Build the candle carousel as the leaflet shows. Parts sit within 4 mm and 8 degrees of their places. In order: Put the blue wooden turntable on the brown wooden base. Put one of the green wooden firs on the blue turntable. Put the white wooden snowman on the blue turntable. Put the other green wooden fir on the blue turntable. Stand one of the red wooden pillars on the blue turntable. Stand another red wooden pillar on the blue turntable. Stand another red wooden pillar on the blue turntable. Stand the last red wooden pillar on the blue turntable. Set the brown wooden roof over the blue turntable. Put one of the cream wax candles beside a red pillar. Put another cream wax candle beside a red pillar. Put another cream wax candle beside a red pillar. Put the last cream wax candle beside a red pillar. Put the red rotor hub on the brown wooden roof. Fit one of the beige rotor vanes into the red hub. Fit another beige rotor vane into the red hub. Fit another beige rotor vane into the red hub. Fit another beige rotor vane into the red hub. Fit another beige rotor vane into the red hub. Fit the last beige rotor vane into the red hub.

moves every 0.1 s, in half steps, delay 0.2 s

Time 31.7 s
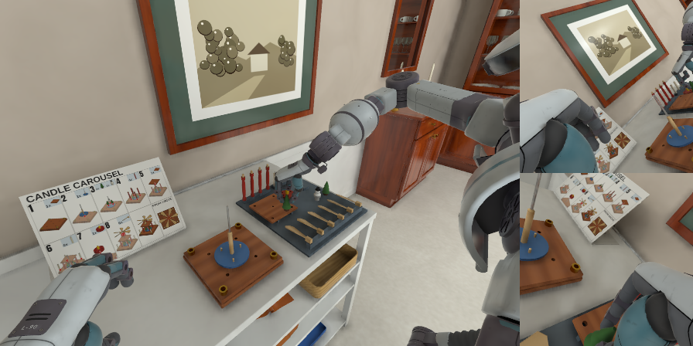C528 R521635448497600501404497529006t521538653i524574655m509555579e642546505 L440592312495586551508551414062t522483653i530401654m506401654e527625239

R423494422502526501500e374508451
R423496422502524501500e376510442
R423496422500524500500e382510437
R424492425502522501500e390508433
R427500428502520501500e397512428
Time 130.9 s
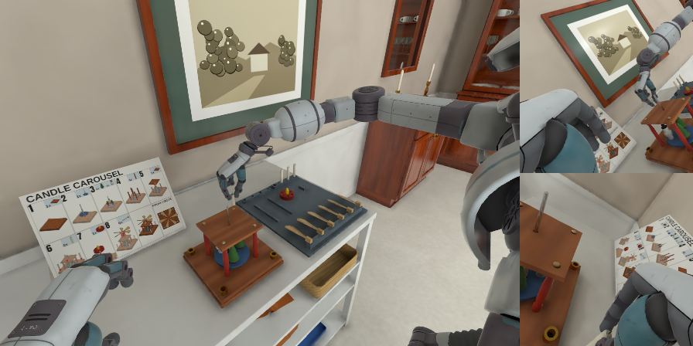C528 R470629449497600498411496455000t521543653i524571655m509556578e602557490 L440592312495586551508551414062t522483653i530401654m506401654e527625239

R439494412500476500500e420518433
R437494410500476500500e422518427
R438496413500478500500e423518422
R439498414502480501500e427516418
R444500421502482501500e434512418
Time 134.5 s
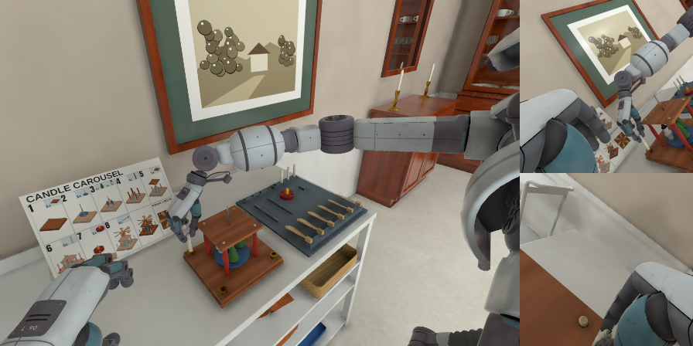C528 R439637405497600497435495424003t521542653i524573654m509556578e564572451 L440592312495586551508551415062t522483653i530401654m506401654e527625239

Rt500494500i499506500m500500502
Rt500491500i498509500m500499506
Rt500493500i499508500m500496507
Rm500499505
Rm500497506
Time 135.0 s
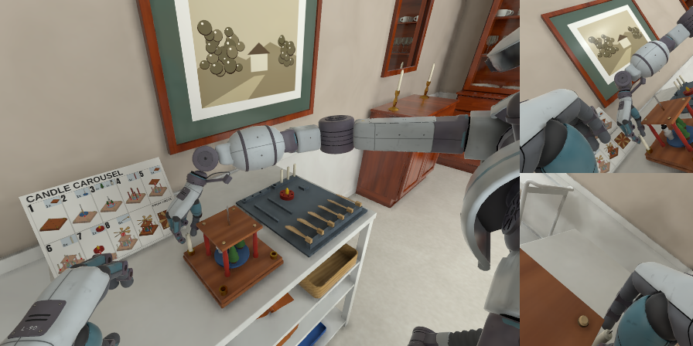C528 R439637405496600497435495424013t521535653i523580655m509555582e564572451 L440592312495586551508551415062t522483653i530401654m506401654e527625239

hold
R500492500m500499504
R500480500m500501502
R507466510500502500500m500501502e508476519
R519460524500504500500m500501502e520470537
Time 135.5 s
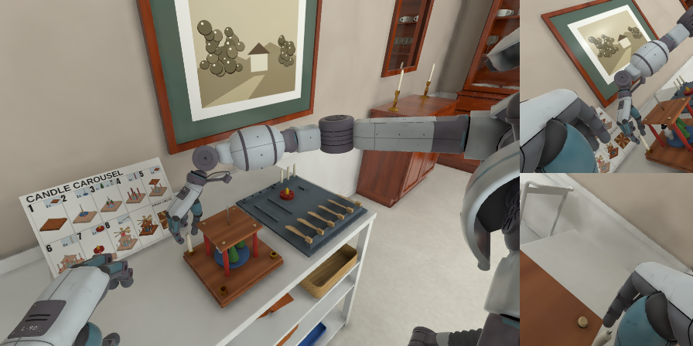C528 R439636405496600497435495424015t521532653i523583655m509552589e564571451 L440592312495586551508551415062t522483653i530401654m506401654e527625239

R534462548500508500500e537470560
R548470566500512500500m500501502e552474577
R559480582498516499500e568478586
R562486587498518499500m500501501e578480586
R564492588498520499500e577480580
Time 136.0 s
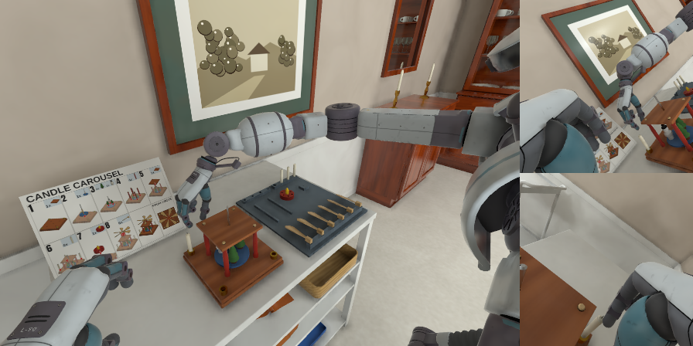C528 R447627415496600498430496429016t521532653i523583655m509553592e571564463 L440592312495586551508551415062t522483653i530401654m506401654e528625239

R565496586498520499500e579482574
R564496588500522500500e581478568
R564496588500524500500e579478562
R564498588498524499500e581478556
R564498588498526499500e582478551
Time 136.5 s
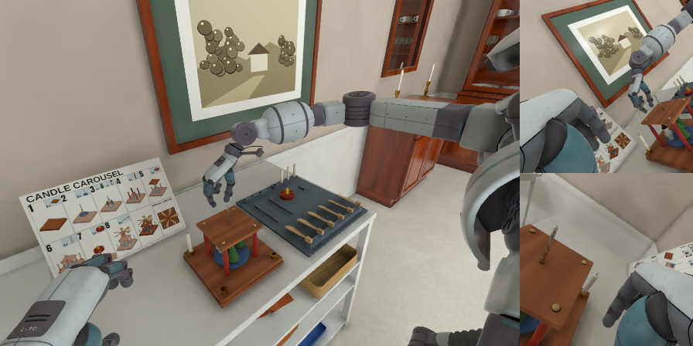C528 R464625438495600498418495443016t521532653i523583655m509554593e592559483 L440592312495586551508551415062t522483653i530401654m506401654e527625239

R564498588500526497500e581476546
R564498588501526498500e577478540
R563496590500526500500e580478537
R564498588500526500500e580478533
R566498589498526499500e578482529
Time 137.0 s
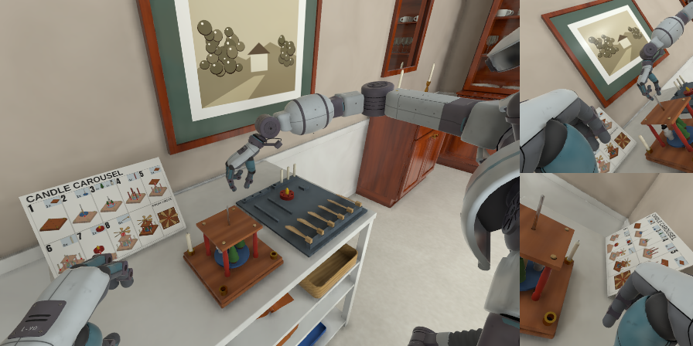C528 R481624461495600499407495464016t521532653i523583655m509554593e614553496 L440592312495586551508551415062t522483653i530401654m506401654e528625239

R564496588498526499500
R564500588501526498500
R562498587501526498500e574488518
R564496588501524498500e574486515
R565496586500522500500e570490513
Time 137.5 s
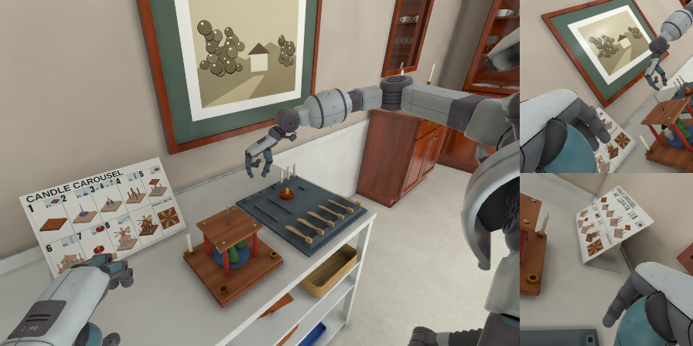C528 R498624485495600500401495488016t521532653i523583655m509554593e635549504 L440592312495586551508551415062t522483653i530401654m506401654e528625239

R564500588500522500500e567494510
R563500590500522500500
R562506587501520498500
R560512583501518498500e552504504
R552518571500514500500e543504502
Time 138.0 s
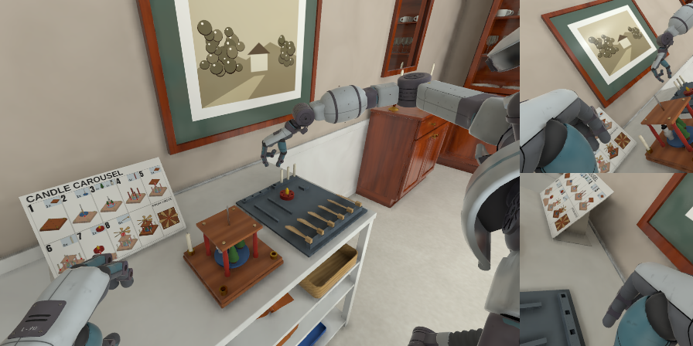C528 R515623508495600500401495509016t521532653i523583655m509554593e654547507 L440592312495586551508551415062t522483653i530401654m506401654e528625239

R541524556500510500500
R526530535
R511528518
R504522505
hold
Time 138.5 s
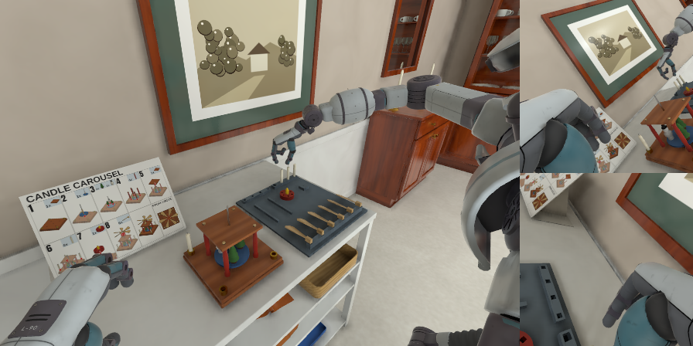C528 R526629523495600501402495518016t521532653i523583655m509554593e665550508 L440592312495586551508551415062t522483653i530401654m506401654e527625239

hold
hold
R500502500
R498512499
R498522499
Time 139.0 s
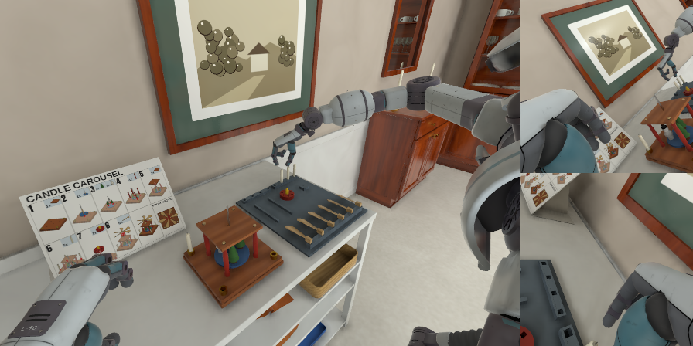C528 R526631523495600501402495518016t521532653i523583655m509554593e665551508 L440592312495586551508551415062t522483653i530401654m506401654e527625239

R500536500
R500544500e490512500
R500542500
R499526502
R502514501
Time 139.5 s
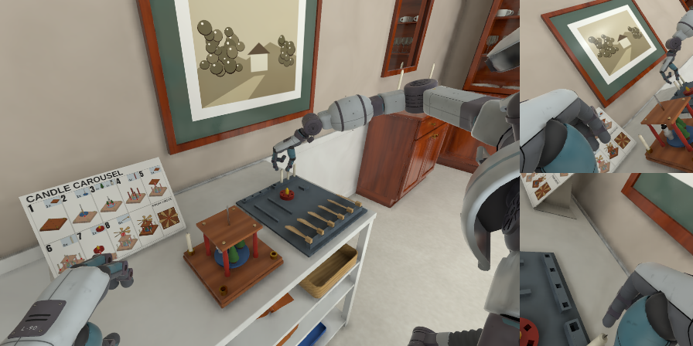C528 R526639523495600501402495517016t521532653i523583655m509554593e663554508 L440592312495586551508551415062t522483653i530401654m506401654e527625239

hold
hold
R501502498t500503500i500497500
Rt500504500i500495500
Rt500504500
Rt500504500i501495500
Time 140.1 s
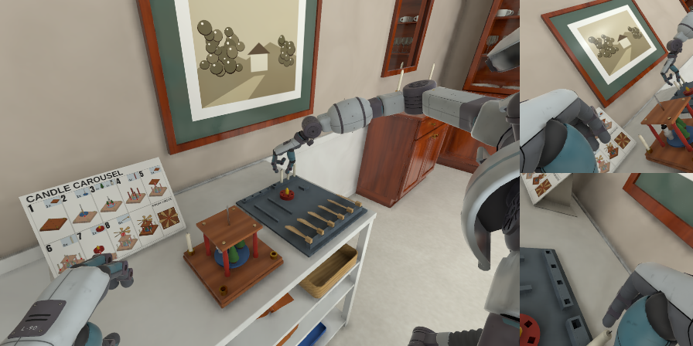C528 R526642523495600501402495518016t521533653i523583655m509554593e663555508 L440592312495586551508551415062t522483653i530401654m506401654e527625239

Rt500503500i501495500
Rt500503500i501495500
Rt500503500i500495500
Rt500504500i500495500
Rt500504500
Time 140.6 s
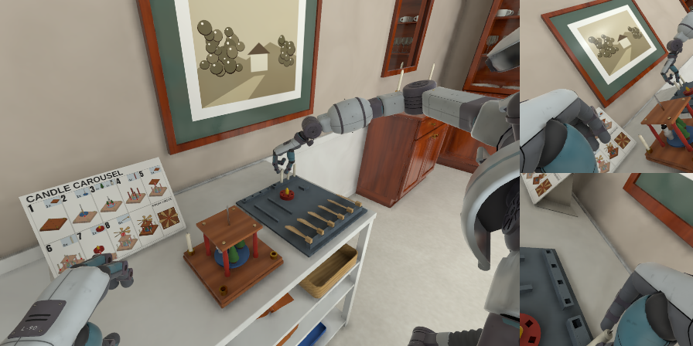C528 R526642523495600501402495518006t522538653i524575655m509554593e663555508 L440592312495586551508551415062t522483653i530401654m506401654e527625239

Rt500499500i500499500
Rt500504499i501494498m500500499
Rt501510497i502488496m500500496
Rt502515495i503485494
Ri502487495m500500496
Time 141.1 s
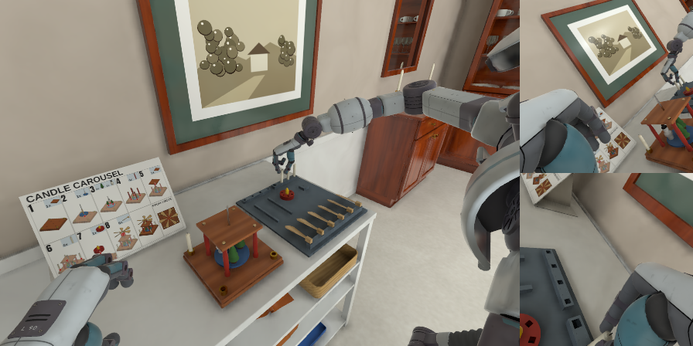C528 R526642523495600501402495518002t521540653i524571655m509554593e663555508 L440592312495586551508551415062t522483653i530401654m506401654e527625239

Rt501515495i502486495m500500496
Rt501514496m500500496
Rm500500496
Rt502514496m500500496
hold
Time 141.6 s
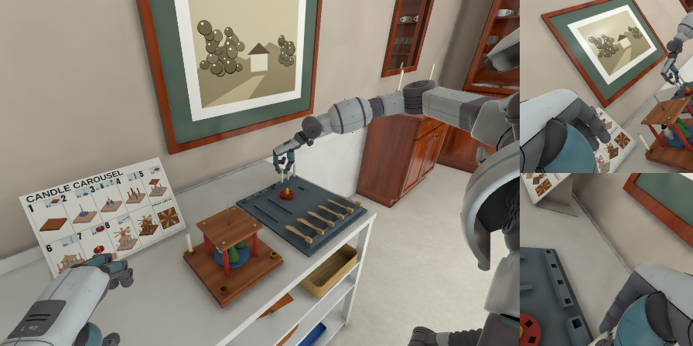C528 R526642523495600501402495518000t521542652i524570654m509554586e663555508 L440592312495586551508551415062t522483653i530401654m506401654e527625239

R500494500m500500496
R500482500
R495470494
R488464479m500501498
R475466456
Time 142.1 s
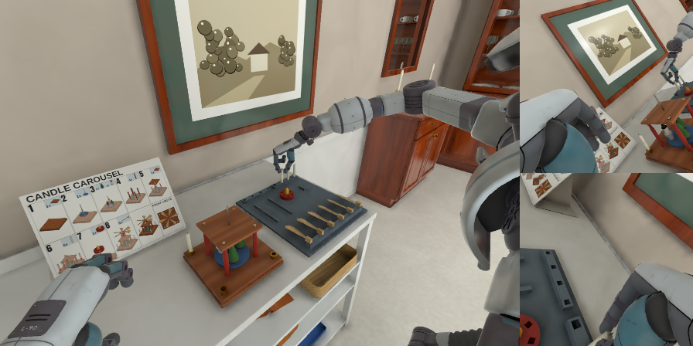C528 R526640523495600501402495518000t521542652i524570655m509554580e663554508 L440592312495586551508551415062t522483653i530401654m506401654e527625239

R462474434e468480499
R454484415e457482498
R447486408e448488496
R447488408e446494495
R448492406e440496493
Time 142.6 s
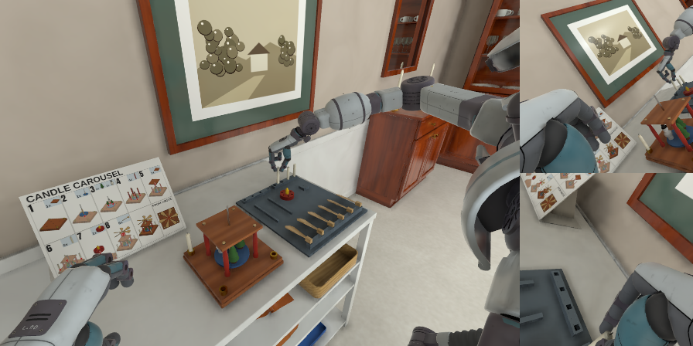C528 R519633510495600501402495518000t521542652i524570655m509555578e658550507 L440592312495586551508551414062t522483653i530401654m506401654e527625239

R449492404e439498492
R448492406e436498489
R448492406e431498486
R446490405e426498482
R448492406e427500480
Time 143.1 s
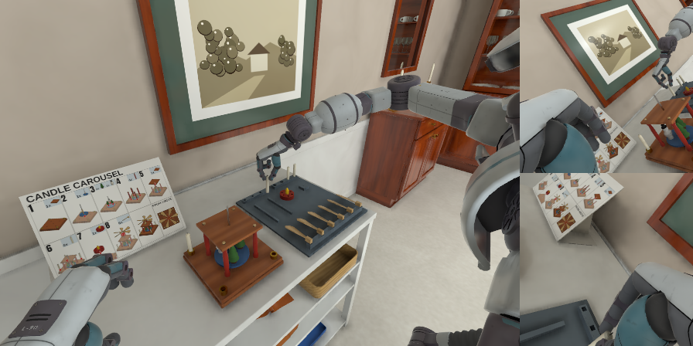C528 R505631485495600501402495518000t521542652i524570655m509555578e642549506 L440592312495586551508551414062t522483653i530401654m506401654e527625239

R448494406t503514496e428502479
R448492406e426500475
R448492406e424500471
R448492409e422502467
R452498411e422504464
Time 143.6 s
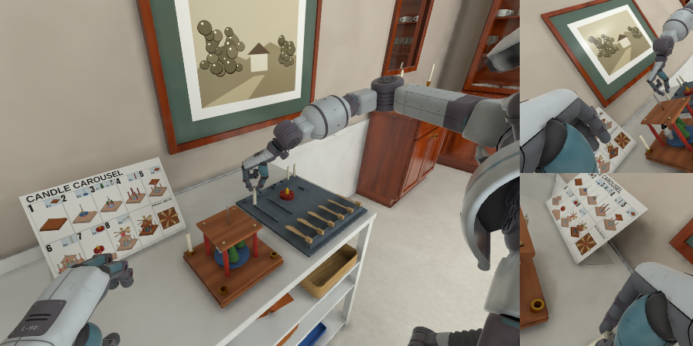C528 R491629460495600501402495518000t521542653i524570655m509555578e623549500 L440592312495586551508551414062t522483653i530401654m506401654e527625239

R457502420e429506464
R462504434e446506469
R474510455
R488520476
R498522493
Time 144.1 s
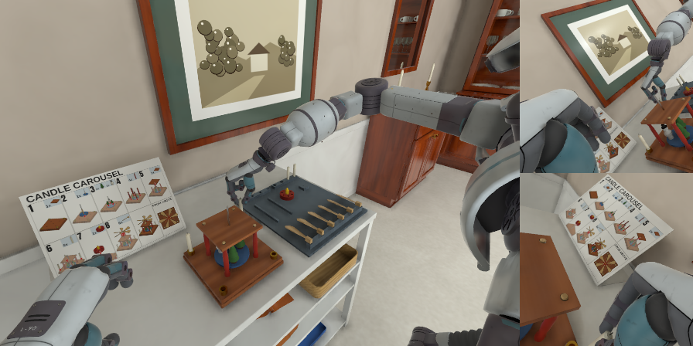C528 R479628439495600501402495518000t522542653i524570655m509555578e605550492 L440592312495586551508551415062t522483653i530401654m506401654e527625239

hold
hold
hold
hold
R500502500
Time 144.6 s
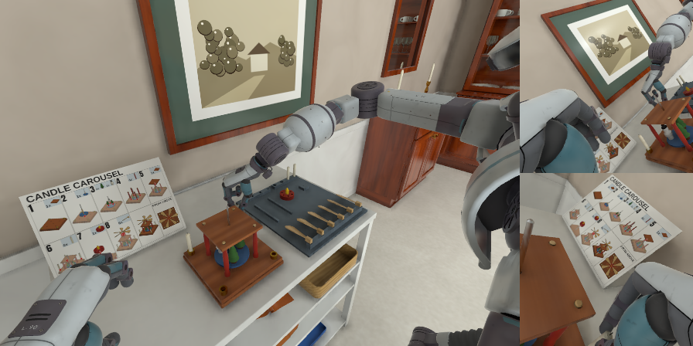C528 R477631436495600501402495518000t522542653i524570655m509555578e602552490 L440592312495586551508551415062t522483653i530401654m506401654e528624239

R496506502501500498500
R495510504
R497512500500500497500
R498512499
R498510499
R500510500
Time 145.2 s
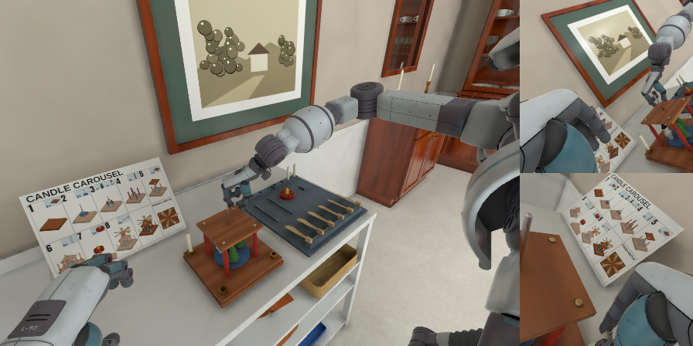C528 R476633436496600501402496518000t522542653i524570655m509555578e601553489 L440592312495586551508551415062t522483653i530401654m506401654e528624239

R500510500
R500510500
R500510500
R500508500
hold
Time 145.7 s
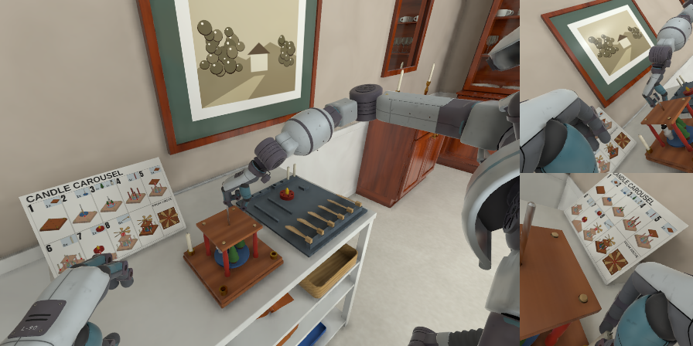C528 R476636436497600501402496518000t522542653i524570655m509555578e601555489 L440592312495586551508551415062t522483653i530401654m506401654e528624239

hold
Rt502510497i501491497
Rt500502499i500498499
Rt500499500i500501500
hold
Rt500499500i500501500
hold
Rt500496500i499504500
Rt500492500i498511500m500499505
Rt500492500i498511500
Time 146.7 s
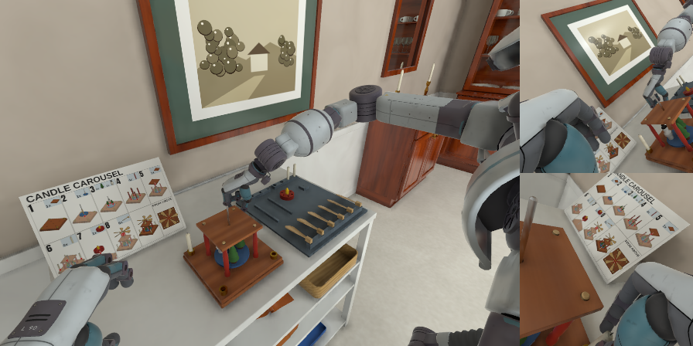C528 R476637436497600501402496518004t521539653i524572655m509555578e601555489 L440592312495586551508551415062t522483653i530401654m506401654e528625239

Rt500495500i499508500m500499510
Rt500499500
Rm499501505
R500498500t500501501m499500503
R500486500m500500503
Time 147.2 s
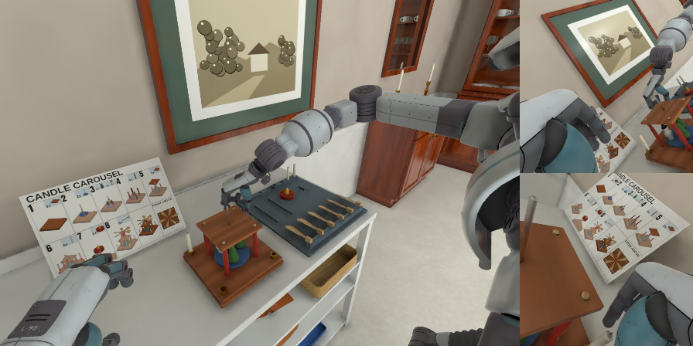C528 R476637436497600501402496518017t521532653i523584655m509554588e601555489 L440592312495586551508551415062t522483653i530401654m506401654e528624239

R504476505m500500503e506480505
R515474524e524476515
R528478546m500500502e539482524
R541484566m500500501e558486533
R548488579e568488536
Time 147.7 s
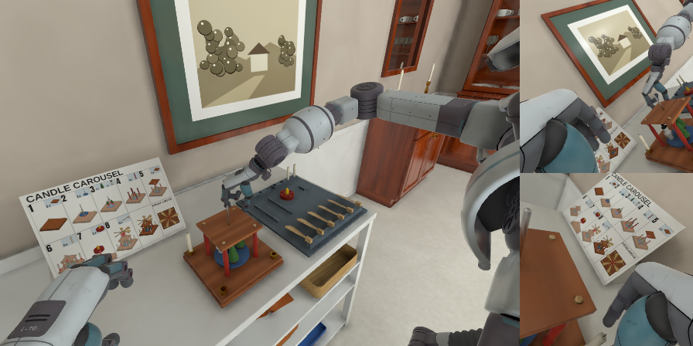C528 R477633438496600501402496518016t521533654i523584655m509554592e602552490 L440592311495586551508551415062t522483653i530401654m506401654e528625239

R552490587e580490537
R556494589e579492534
R556496589e577492530
R556500589e575494526
R553492590e578492523
